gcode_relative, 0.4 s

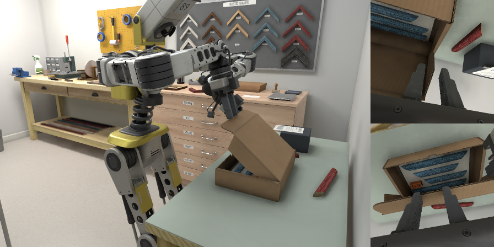R 412 -57 201, 31 1 -95, -1 100 0, 34. L 434 83 136, 79 1 -62, -3 100 -3, 24. Base. Camera 711 -847 417, -50 82 -29, 86 52 -1

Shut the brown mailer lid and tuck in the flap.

T2 G91 G1 X0.8 Y37.0 Z10.2 A0.0 B2.2 C-0.5 S23.9
